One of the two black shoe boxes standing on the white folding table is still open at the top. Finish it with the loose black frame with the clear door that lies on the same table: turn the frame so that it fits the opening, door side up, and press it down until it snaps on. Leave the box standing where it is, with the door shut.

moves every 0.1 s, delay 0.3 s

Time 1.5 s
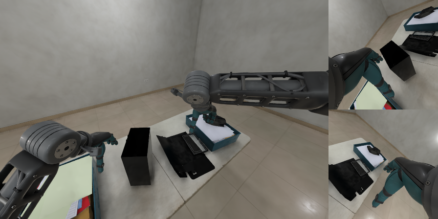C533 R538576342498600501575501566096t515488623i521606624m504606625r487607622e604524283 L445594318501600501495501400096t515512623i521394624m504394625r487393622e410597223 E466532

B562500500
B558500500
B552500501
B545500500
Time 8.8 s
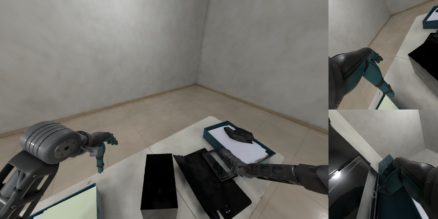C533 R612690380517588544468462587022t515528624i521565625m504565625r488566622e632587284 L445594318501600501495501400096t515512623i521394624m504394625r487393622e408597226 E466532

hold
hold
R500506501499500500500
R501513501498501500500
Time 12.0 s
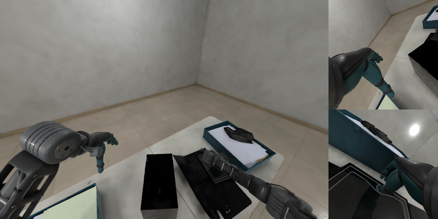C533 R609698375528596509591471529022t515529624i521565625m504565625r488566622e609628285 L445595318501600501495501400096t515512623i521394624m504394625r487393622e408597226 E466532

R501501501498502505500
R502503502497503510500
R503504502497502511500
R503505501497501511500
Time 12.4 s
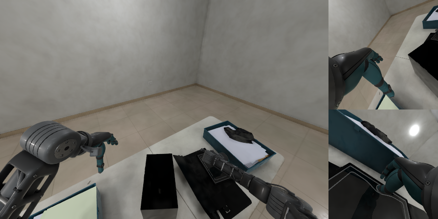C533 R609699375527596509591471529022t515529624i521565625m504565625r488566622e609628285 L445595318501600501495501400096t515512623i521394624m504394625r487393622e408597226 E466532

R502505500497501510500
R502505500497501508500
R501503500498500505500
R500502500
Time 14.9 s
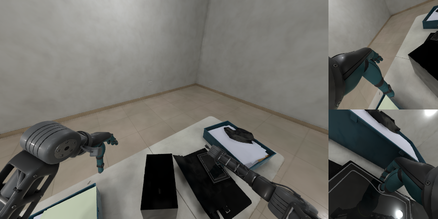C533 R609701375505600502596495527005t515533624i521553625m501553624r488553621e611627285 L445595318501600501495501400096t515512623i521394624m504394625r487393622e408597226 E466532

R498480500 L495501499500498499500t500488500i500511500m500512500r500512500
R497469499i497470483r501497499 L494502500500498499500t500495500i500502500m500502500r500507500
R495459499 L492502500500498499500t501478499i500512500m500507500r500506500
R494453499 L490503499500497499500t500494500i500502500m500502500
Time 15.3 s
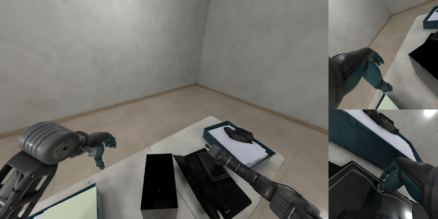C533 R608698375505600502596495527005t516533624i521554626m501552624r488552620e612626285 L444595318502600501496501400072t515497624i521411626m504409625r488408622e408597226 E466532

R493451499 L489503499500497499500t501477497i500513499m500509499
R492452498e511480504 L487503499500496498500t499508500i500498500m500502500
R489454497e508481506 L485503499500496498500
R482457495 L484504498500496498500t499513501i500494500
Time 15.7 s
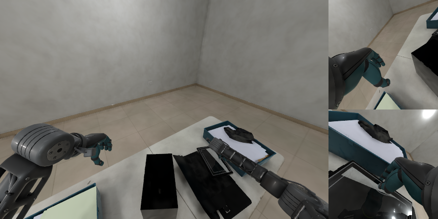C533 R606680374505600502596494527005t516533624i521554626m501552624r488552620e618620284 L440596318504600501499501400050t516482624i521419626m504416625r488416622e407598225 E466532

R476460493 L484504498500496498500
R471463491 L484504498500495498500
R469464490 L484504499500495497500
R471469491t504544474i497469482m504486492r500498499e495488512 L486503499500496498500
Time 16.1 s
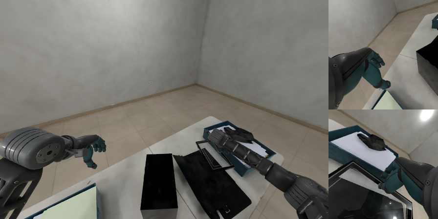C533 R600660372505600502596494527005t516533624i521554626m501552624r488552620e621613286 L434597317507600501505501400056t515488624i521418626m504417625r488416622e405599222 E466532

R474474492e502467516 L488503498500497498500
R479476494e504457516 L489503499501497498500
R484481495e502463512 L491502500500497499500
R487485495e500471509 L494501499500498500500
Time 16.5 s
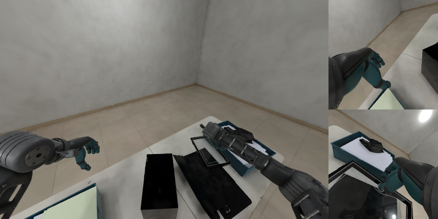C533 R587646368505600502596494528005t516533624i521554626m502552624r488552620e619610291 L428599317510599502512501401056t515489624i521417625m504417625r488416622e403601220 E466532

R488487496e499477507 L495502499500498499500
R489487496e497480507 L494502499
R488487496t503544474r500499500e496479507 L494501500500499499500
R488486496e497478506 L494501500500498500500
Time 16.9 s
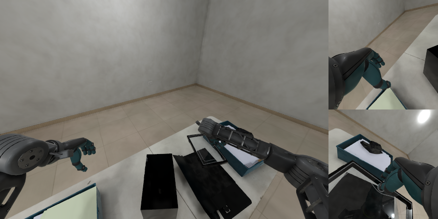C533 R580638366506600502596494527005t516533624i521554626m502552624r488552620e620594296 L424600316512599503516501401056t515489624i521417625m504417625r488416622e402601218 E466532

R488486497e496480506 L495501500500498500500
R488486496e495481505 L496501499500499499500e499501499
R487486496e494481505 L496501499500499499500e498501497
R487486496e494481505 L496501499e499500499
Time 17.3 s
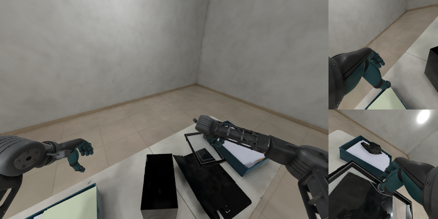C533 R574632364505600502596494527005t515533624i521553626m502552624r488552621e618585299 L421600316512599503518500402056t515489624i521417625m504417625r488416622e401602217 E466532

R486484496e492479505 L496500500500499499500e500500500
R482480495e489475506 L495501500500498499500e499501498
R479477494e487472506 L495502500
R478474492e485470505 L495501499500499500500
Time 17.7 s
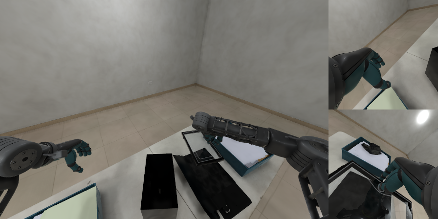C533 R569626362505600502596494527005t515533624i521553626m502552624r488552621e616577301 L420601316514599503519500402056t515489624i521417625m504417625r488416622e401602216 E466532

R475472492e481467505 L495501499500498499500
R476473492t503544475m504485492r500497499e482469503 L495501500
R482480494e487477501 L496501500
R490489497
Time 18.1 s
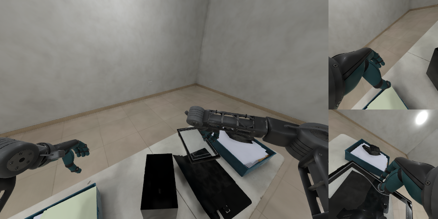C533 R560616359505600502596494527005t515533624i521553626m502552624r488552621e610565304 L418601316515599503522500402056t515489624i521417625m504417625r488416622e400602215 E466532

hold
hold
hold
B499500499
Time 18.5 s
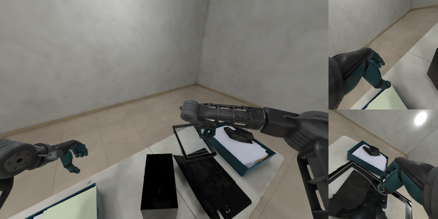C533 R553609357505600502596494527005t515533624i521553626m502552625r487552621e604556305 L416601316515599503523500403056t515489624i521417625m504417625r488416622e400602215 E466532

Rt503544475m503484491 B491500491
L500500500 B477500477
Rt502544475i497469481m502485491 B463500462
Rm500488493r501497499 B455499455
Rm499489494 B458497458
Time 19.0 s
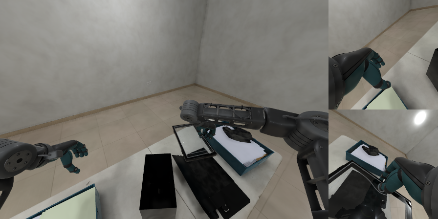C532 R553609358505600502596495527005t515533624i521553626m504552625r487552621e603556306 L416601316515599503523500403056t515489624i521417625m504417625r488416622e400603214 E466532

B470497470
Rt504544475i497471483m500487493r501494498 B487499486
Rt505544475m501486492r501493497
Rm502485491
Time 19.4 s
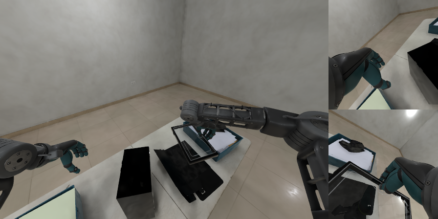C533 R553609357505600501596495527005t513533624i521552625m504553625r487554622e601555308 L417602316515599503523499403056t515489624i521417625m504417625r488416622e398602215 E466532

Rm504483489
hold
Rm502486492
Rm500488494
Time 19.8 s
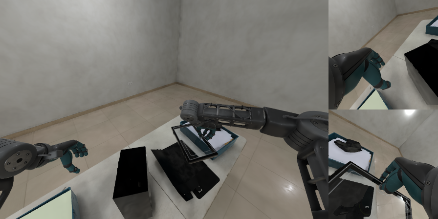C532 R553609357505600502596495527005t513532624i521552625m502553625r487553622e604556305 L416601316515599503523500403056t515489624i521417625m504417625r488416622e400602215 E466532

hold
Rm502485491r501495498
hold
R499500500t505544475m500487493
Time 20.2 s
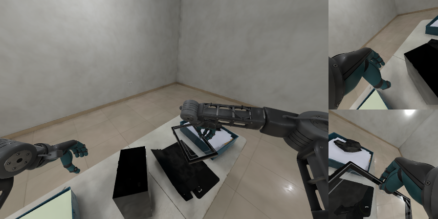C533 R553609357505600501596495527005t514532624i521552625m503553625r487553622e604556305 L416601316515599503523500403056t515489624i521417625m504417625r488416622e400602215 E466532

R494500497m499489495r501494497
R487500494t506544475m500488494
R475500489500501500500m503484491e482491506
R465500485500502501500m500487493e473488508
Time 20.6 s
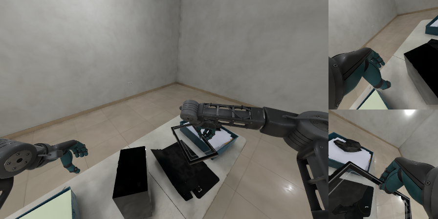C533 R553609357505600501596495527005t514533624i521552625m503553625r487553622e604556305 L416601316515599503523500403056t515489624i521417625m504417625r488416622e400602215 E466532

R458500482500502501500m499488494e467489509
R455501480500502501500e463490509
R454501480500502501500m498490494e461490507
R455500480500502501500m499488493e458484502
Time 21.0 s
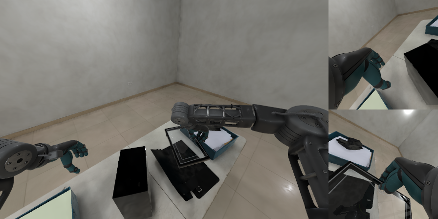C533 R540609352505600502597495525005t514532624i521552625m507553625r487553621e597552308 L416602316515599503523500403056t515489624i521417625m504417625r488416622e400602215 E466532

R455501480499502501500e456484500
R455500480499502501500e455482496
R455500480500502501500m501486492e455487495
R455500480e455490493
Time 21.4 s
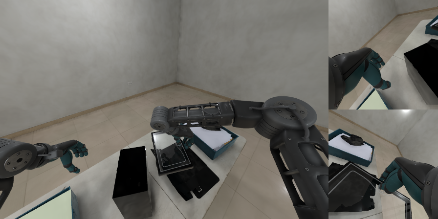C533 R520609343505600502597495522005t514533624i521553625m504553625r487553621e579547310 L416601316515599503523500403056t515489624i521417625m504417625r488416622e400602215 E466532

R455501480500502501500m500487493e455491490
R456502481m496491496e456497490
R460504484500501501500t506544475m497490495e462504493
R466507487500501501500m502486492e468508495
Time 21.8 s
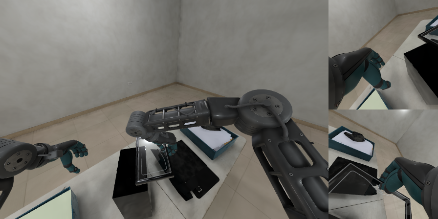C533 R500610335504600502598496520005t515532624i521552625m509553625r487553621e559541309 L416601316515599503523500403056t515489624i521417625m504417625r488416622e400602215 E466532

R473511492e474510496
R479513495e479510497
R487511497
R492507498m500487493
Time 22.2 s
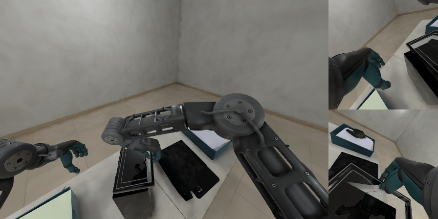C533 R484612328504600502598496518005t514532624i521553625m504553625r487553621e542542305 L416601316515599503523500403056t515489624i521417625m504417625r488416622e400602215 E466532

hold
hold
R500500500i498470482m504485491
hold
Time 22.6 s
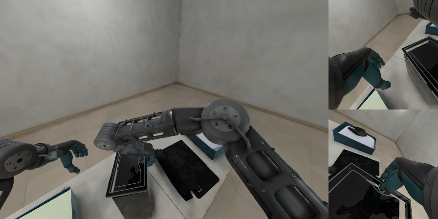C533 R478617327503600502598496518005t515532624i521553625m502552625r488552621e535545304 L416601316515599503523500403056t515489624i521417625m504417625r488416622e400602215 E466532

R500501501
R501503502501498501500t505545474m502486492r500497499
R502506502502495501500
R503508502502495501500m501488493
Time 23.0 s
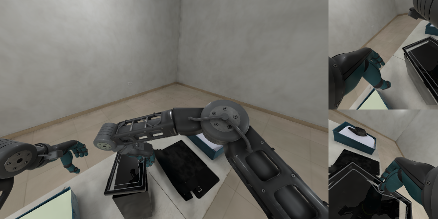C533 R478617327503600502598497518005t515532624i520553625m503552625r488551620e535545304 L416601316515599503523500403056t515489624i521417625m504417625r488416622e400602215 E466532

R502508502502496501500m498491495
R501507502
R500507501i498470482m500488493
R500506500
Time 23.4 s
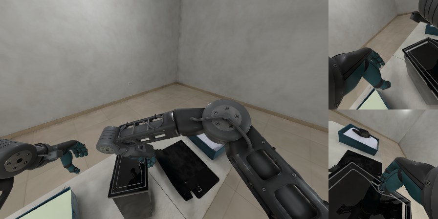C533 R479620328502600505597497523005t516532624i520553625m506552625r487552621e536545305 L416602316515599503523500403056t515489624i521417625m504417625r488416622e400602215 E466532

R500505500
R500503500
hold
hold
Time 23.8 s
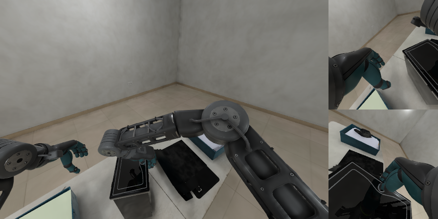C533 R479622329502600505597497524005t515532624i521553626m505552625r487552621e537546305 L416601316515599503523500403056t515489624i521417625m504417625r488416622e400602215 E466532

R500500500t503536483i498477488m500491495
Rt500513497i499492497m500497499r500499500
Rt500499500i500501500m500501500r500501500
Rt500497500i500503500m500503500r500503500
Rt500496499i500505500m500505500r500506500
Rt500494499i500512499m500512499r500511500
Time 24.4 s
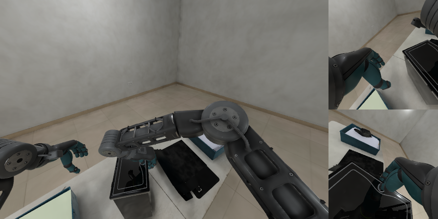C533 R479623329501600505597497524007t515531624i521553626m505553625r487552621e537547306 L416601316515599503523500403056t515489624i521417625m504417625r488416622e400602215 E466532

Rt500496500i500510499m499510500r500511500
Rt500499501i500506500
R500499500t500503501m499501501
R499496500
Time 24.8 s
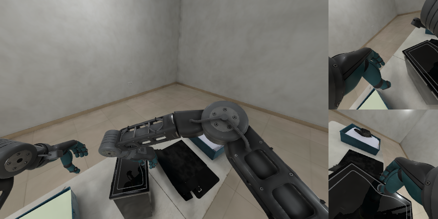C533 R479623329501600505597497524020t515526623i521562625m505561625r487560621e537547306 L416601316515599503523500403056t515489624i521417625m504417625r488416622e400602215 E466532

R499493500t500503500
R499489500t500503500
R500486500
R500485500
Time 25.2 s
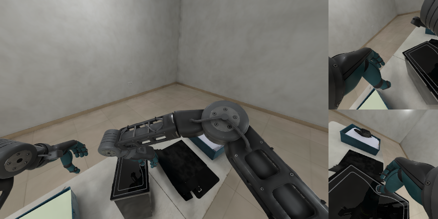C533 R479622329501600505597497524023t515527625i521565626m504565625r487566621e537547306 L416601316515599503523500403056t515489624i521417625m504417625r488416622e400602215 E466532

R500486500e500492496
R500491500
hold
R500500500t500499500
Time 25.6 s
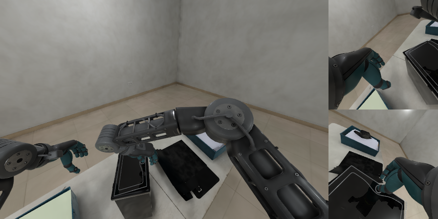C533 R479616329501600505597498524021t515529625i521565626m504564625r487566621e537544305 L416601316515599503523500403056t515489624i521417625m504417625r488416622e400602215 E466532

hold
R500500500500499500500t500494500i500505500m500505500r501505500
R501498500500494500500t500483500i500517500m500517500r501517500
R502496501500487500500t500483500i500517500m500518500r500517500
R504496500499481499500r500512500 L502501500
R505498500499476499500 L505503501
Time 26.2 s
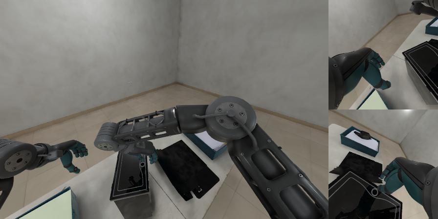C533 R479614328501600505597497525023t515528625i521566626m504565625r487566621e537543304 L416601316515599503523500403056t515489624i521417625m504417625r488416622e400602215 E466532

R505500500499472500500e521490501 L509506502
R505501500499470500500e523490501 L513508502
R505501500499470499500e525493503 L518511503
R504501500499470499500e526495504 L522513504
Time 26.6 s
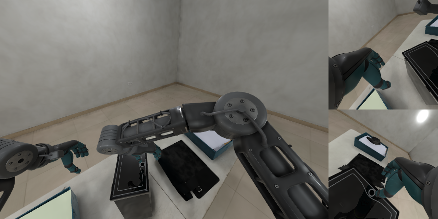C533 R480613329501600505587497550056t515512625i521582626m504583626r487583621e543540304 L417602316515599503523500403056t515489624i521417625m504417625r488416622e400603215 E466532

R504502499498471500500e527497503 L523515504
R504503499498472500500 L523515504
R503502499499472500500 L522516504500499500500
R502503499499473500500 L521515503
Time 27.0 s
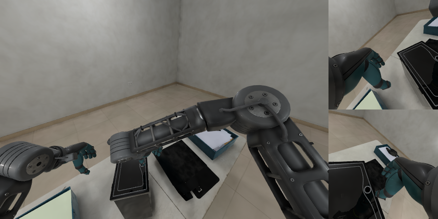C533 R482614329500600503555497583057t515511625i521583626m504583626r488583621e553537305 L425607317515599503523500403056t515489624i521417625m504417625r488416622e402606216 E466532

R502503500499476500500 L517514503
R501503500499480500500e519502501 L513512502
R499504499500485500500 L508508501
R498505499500489500500 L504505501
